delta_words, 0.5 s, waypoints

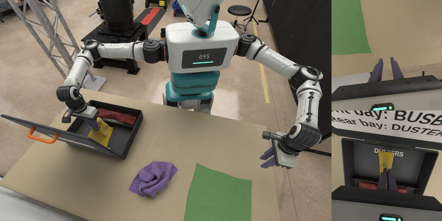R -385 677 408, 5 100 -2, -96 6 27, 3. L 442 699 229, 0 100 0, 28 1 96, 28. Base. Camera 780, -2 79 61, 100 2 0

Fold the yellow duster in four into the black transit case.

R left 33 down 20 away 10 tipnear 2 tipright 5 close 3 L right 0 B500500500
